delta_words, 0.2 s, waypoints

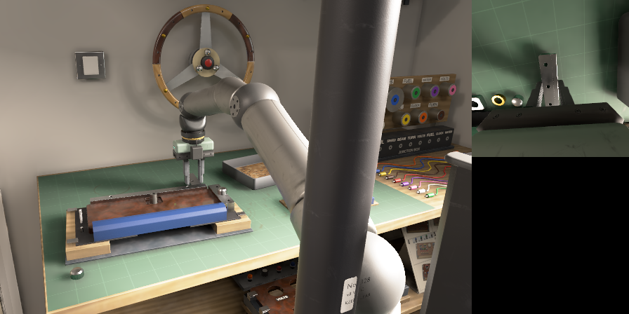R -115 449 1095, 0 100 1, 93 0 37, 30. Base. Camera 1333, 1 32 95, 100 -2 0

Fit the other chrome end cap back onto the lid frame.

R left 8 up 28 near 10 tipaway 0 close 30 B500500500
